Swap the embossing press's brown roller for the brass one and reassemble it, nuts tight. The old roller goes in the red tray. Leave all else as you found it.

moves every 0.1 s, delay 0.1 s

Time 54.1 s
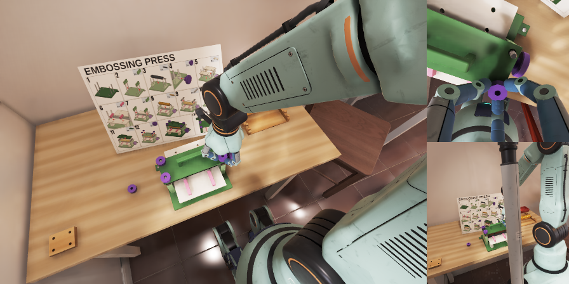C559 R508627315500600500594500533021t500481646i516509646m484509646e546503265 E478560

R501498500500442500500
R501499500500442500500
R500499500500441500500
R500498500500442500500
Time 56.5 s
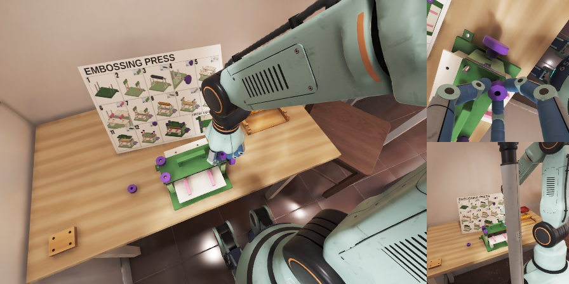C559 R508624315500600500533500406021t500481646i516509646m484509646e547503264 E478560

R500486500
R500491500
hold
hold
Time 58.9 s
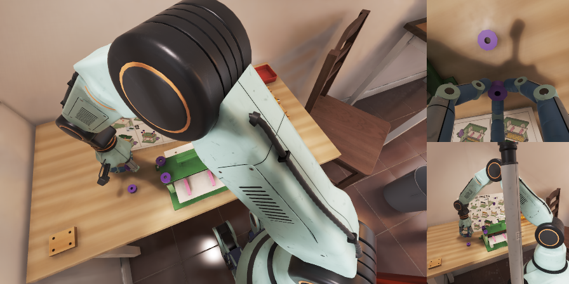C559 R431650317501600500416501555021t500481646i516509646m484509646e494531290 E478560

R501515501500508501500t500510496i489496495m512492494
R501506500t500503498i496499498m504497498
R501502500t500499500i501500500m499500500
Rt500497500i503501500m498501500
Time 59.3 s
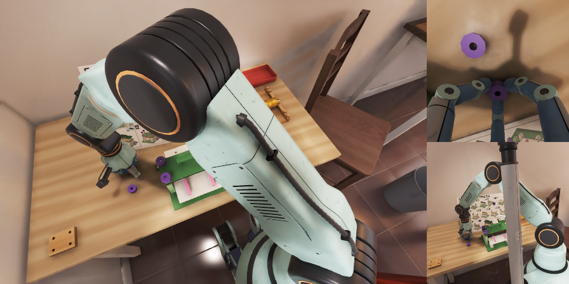C559 R432655317500600500424500566023t500481646i516510646m483510647e492534292 E478560

Rt500495500i504502500m496502500
Rt500490500i509505500m492505500
Rt500492500i507504501
Rt500496500m496503500
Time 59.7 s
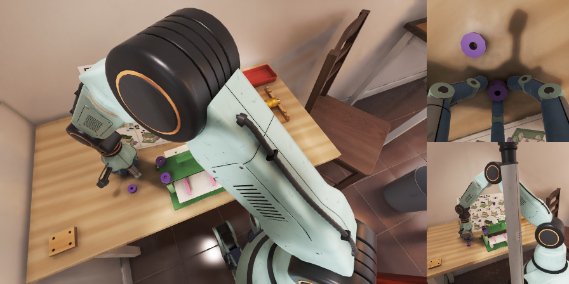C559 R432655317500600500424500565037t500473647i522513646m477513647e492534292 E478560

hold
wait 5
R500488500500521500500
R500475500500542500500
R503467498500548500500
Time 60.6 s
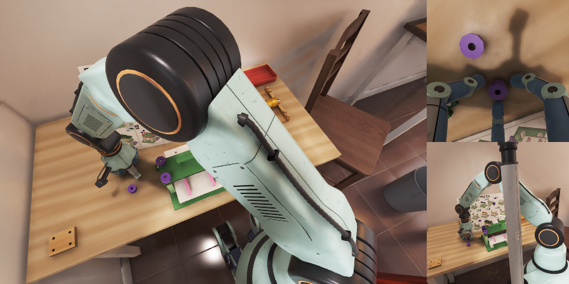C559 R432653317500600500433500574042t500470646i525514647m475515647e493533291 E478560

R507465496500548500500
R514460493500549500500
R521457490499549499500
R528458487499549499500
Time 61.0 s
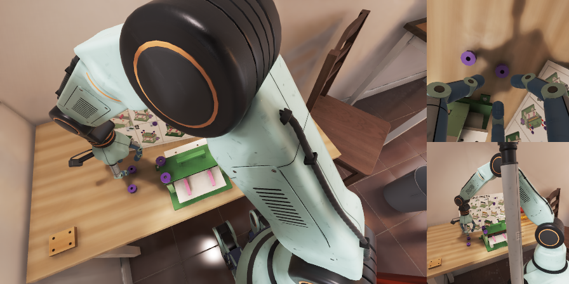C559 R435638315499600501501499600043t500470646i525514647m475515647e501524287 E478560

R533463485500549500500
R538471483500549500500
R542477480499549499500
R545484479499549499500
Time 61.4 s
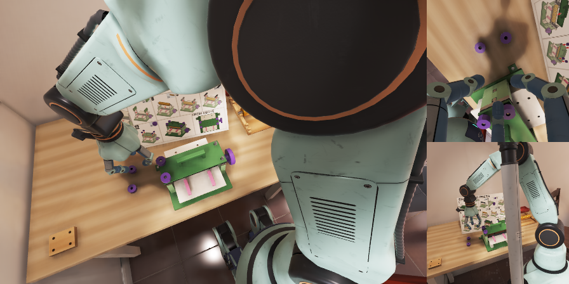C559 R449621309499600501569500573043t500470646i525514647m475515647e518512280 E478560

R544490479499549499500
R533503485499549499500
R519514492499546499500
R507512497500529499500
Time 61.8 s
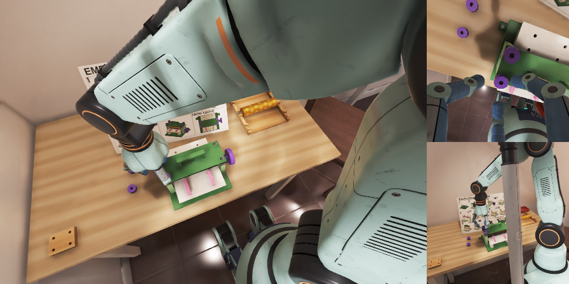C559 R466617301499600500600501507043t500470646i525514647m475515647e533506273 E478560

R502504499500510499500
hold
R500500500
R499502500
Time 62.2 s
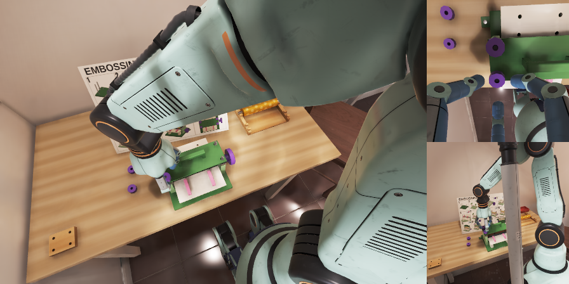C559 R468620299500600500598500481043t500470646i525514647m475515647e533506273 E478560

R499508501
R499515501t500506500i494497500m505496500
R499516501t500512500i489494500m511493500
R499514500t500512500
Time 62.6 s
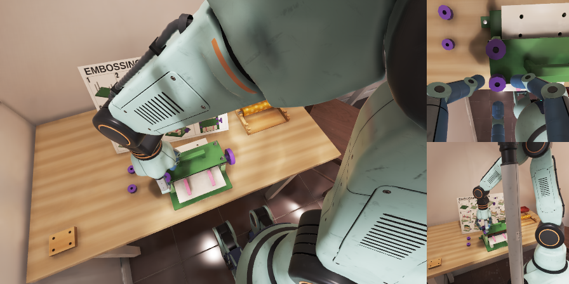C559 R468624300500600500598500482040t500472646i524514647m476514647e531507274 E478560

R501509500t500503499i496498498m505498498
Rt500505497i491495495m509495495
Rt500510495i486492492m515492492
R500501500t500512495i484492492m516491492
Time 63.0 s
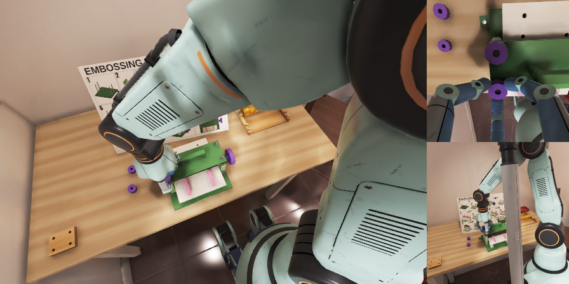C559 R468627300500600500598500482023t500480646i516509646m482510646e529507275 E478560

Rm516492492
hold
R500501500499496501500
R500501500499475501500
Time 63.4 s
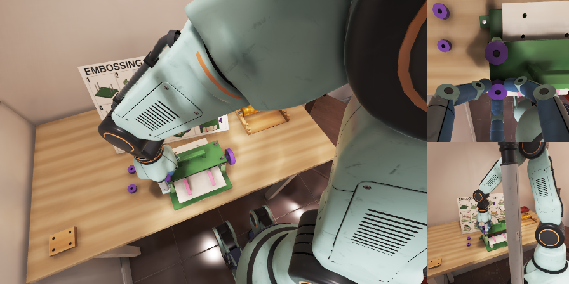C559 R468627300500600500598500483021t500482646i516509646m483509646e529507275 E478560

R500500500500454500500
R500500500500444500500
R500501500500442500500
R500500500500442500500
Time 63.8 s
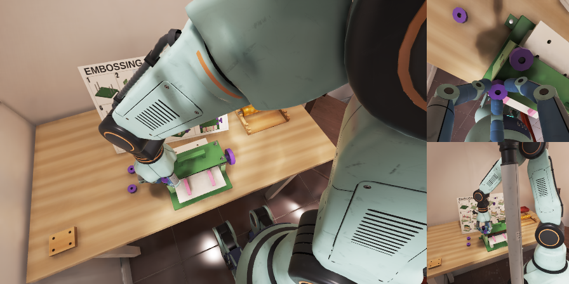C559 R468627300500600500587500549021t500482646i516510646m483508646e529507275 E478560

R500500500500442500500i485490492m517494492
R500500500500441500500
R500500500500441500500
R500501500500442500500
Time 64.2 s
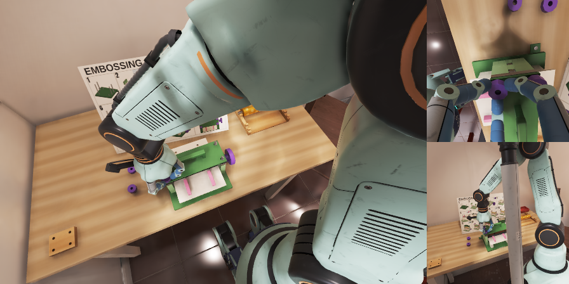C559 R468627300500600501517499598021t500482646i516509646m483509646e529507275 E478560

R500500500500443500500
R500500500500443500500
R500501501499442500500
R500500500499442500500
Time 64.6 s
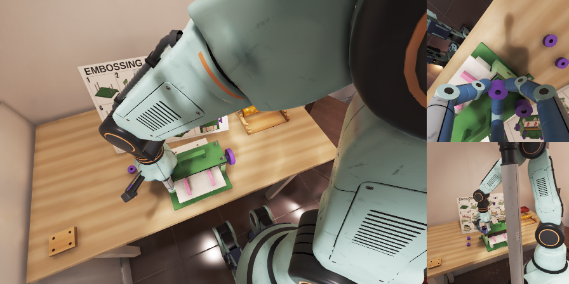C559 R468627300500600501436500577021t500482646i516509646m483509646e529507275 E478560

R500500500500442500500
R500501500501442500500
R500500500500442500500
R500500500500442500500
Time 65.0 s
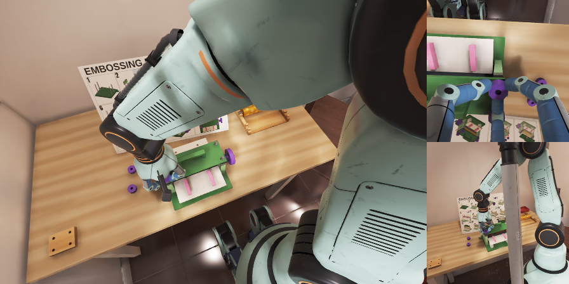C559 R468627300500600500400500499021t500482646i516509646m483509646e529507275 E478560

R500501500500442500500
R500500500500442500500
R500500500501443500500
R500500500501442500500
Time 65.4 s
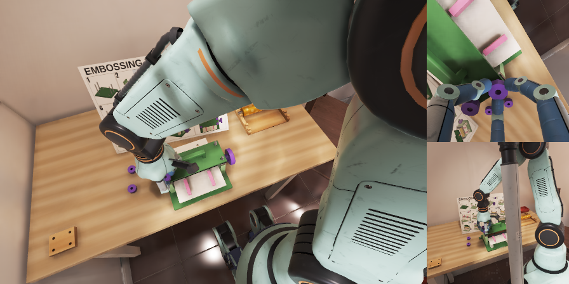C559 R468627300500600500437500423021t500482646i516509646m483509646e529507275 E478560

R500500500500441500500
R500501500500441500500
R500500500500443500500
R500500500500443500500
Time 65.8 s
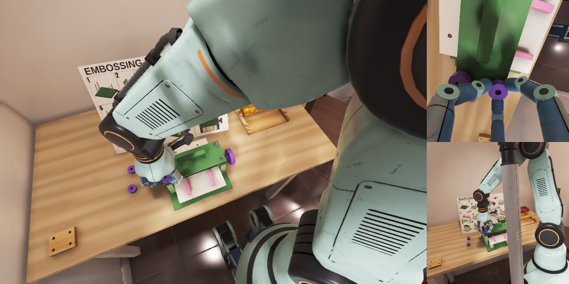C559 R468627300500600500520500402021t500482646i516509646m483509646e529507275 E478560

R500501500500445500500t500508496i488493493m512495494
R500500500500465501500t500503499i496497498m504498498
R500500500500486501500t500499500i501500500m499501500
R501500500500498500500t500497500i503501500m497502500
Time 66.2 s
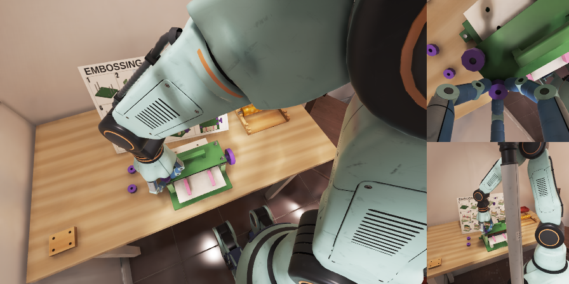C559 R468627300500600500575500433023t500481646i517510646m482509646e529507275 E478560

R500499500500506500500t500495500i504502500m496502500
R500497500500527500500t500494500i506503500m495503500
R500496500500547500500i504503500m497502500
R500497500500557500500
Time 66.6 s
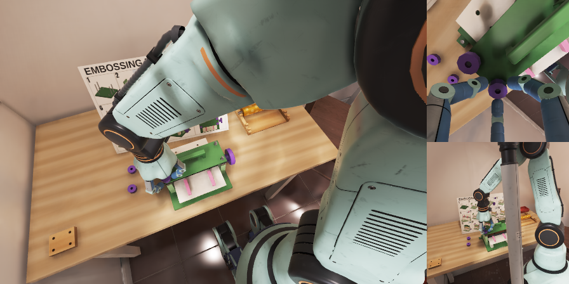C559 R468626300500600500554500416034t500475646i522512646m478512646e530507275 E478560

R500499500500559500500
R500500500500558500500
R500500500500558500500
R500500500500558500500
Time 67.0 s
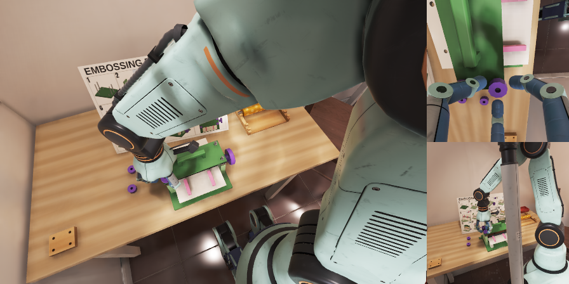C559 R468626300500600500469500405037t500474646i523513646m477513646e530507274 E478560

R500500500499558500500
R500501500499559500500
R500503500500559499500t500504500i495497500m505498500
R499504500500558499500t500502501i499499500m501500500
